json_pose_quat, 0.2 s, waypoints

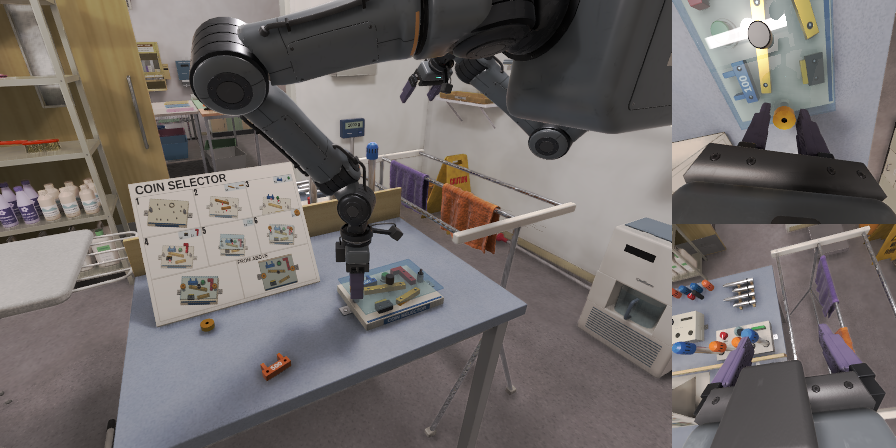R 608 -70 419, 70 0 -72, 0 -100 0, 94. L 218 338 62, 0 0 -100, -92 39 0, 38. Base. Camera -359 627 547, 83 -35 -45, -39 -92 -2
{"right": {"position": [0.608, -0.070, 0.419], "rotation": [0.001, -0.927, 0.000, -0.375], "gripper": 0.094}, "left": {"position": [0.218, 0.338, 0.062], "rotation": [0.001, 0.551, -0.834, 0.000], "gripper": 0.038}, "base": [0.000, 0.000, 0.000]}

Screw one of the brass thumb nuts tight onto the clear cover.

{"right": {"position": [0.608, -0.071, 0.419]}, "left": {"rotation": [-0.003, 0.566, -0.825, 0.000], "gripper": 0.043}}
